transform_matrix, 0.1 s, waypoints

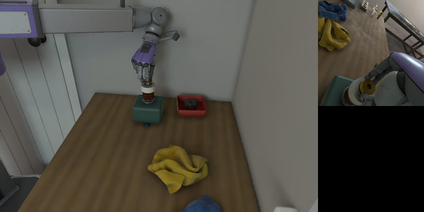R 575 435 933, 0 0 -100, 0 -100 0, 24, tips 14 27 122, 24 67 123, 6 66 123, -8 28 65, -17 31 57. Camera 938 -260 1353, -34 75 -57, 91 42 1
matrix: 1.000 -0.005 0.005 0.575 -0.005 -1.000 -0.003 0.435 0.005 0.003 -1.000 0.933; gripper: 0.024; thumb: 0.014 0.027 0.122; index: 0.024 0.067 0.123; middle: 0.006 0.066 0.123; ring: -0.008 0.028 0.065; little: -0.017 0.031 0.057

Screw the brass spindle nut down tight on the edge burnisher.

matrix: 1.000 0.000 0.004 0.576 0.000 -1.000 -0.006 0.434 0.004 0.006 -1.000 0.933; gripper: 0.009; thumb: 0.017 0.038 0.119; index: 0.023 0.059 0.122; middle: 0.006 0.059 0.121; ring: -0.008 0.028 0.063; little: -0.016 0.031 0.058
